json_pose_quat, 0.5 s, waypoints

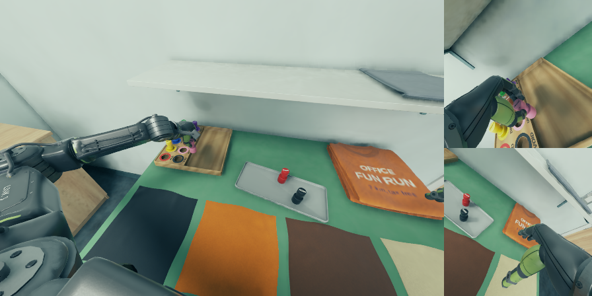R 342 -358 224, 0 0 -100, 100 0 0, 96, tips 15 -12 123, 21 106 124, 4 106 125, -13 107 122, -28 104 102. L 537 310 98, 24 2 -97, -97 -8 -24, 19, tips 16 -28 124, 24 -60 126, 6 -63 125, -10 -43 56, -22 -41 51. Base. Head 18 42. Camera 100 26 513, 71 23 -67, 31 -95 0
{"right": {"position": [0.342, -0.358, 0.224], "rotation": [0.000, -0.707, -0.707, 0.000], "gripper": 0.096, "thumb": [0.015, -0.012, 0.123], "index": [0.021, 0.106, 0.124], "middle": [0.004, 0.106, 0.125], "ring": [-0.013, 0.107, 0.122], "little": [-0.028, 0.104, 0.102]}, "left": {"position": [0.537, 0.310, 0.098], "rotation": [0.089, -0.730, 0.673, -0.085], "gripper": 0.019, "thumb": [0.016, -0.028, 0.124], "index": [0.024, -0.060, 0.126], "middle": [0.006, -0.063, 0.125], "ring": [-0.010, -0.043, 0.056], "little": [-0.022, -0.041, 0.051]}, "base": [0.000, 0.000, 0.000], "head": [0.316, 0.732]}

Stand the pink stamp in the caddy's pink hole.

{"right": {"position": [0.342, -0.359, 0.224]}, "left": {"position": [0.538, 0.361, 0.096], "rotation": [0.091, -0.757, 0.642, -0.083], "gripper": 0.005, "thumb": [0.016, -0.042, 0.120], "index": [0.023, -0.054, 0.124], "middle": [0.006, -0.057, 0.123], "ring": [-0.010, -0.044, 0.055], "little": [-0.021, -0.041, 0.051]}}
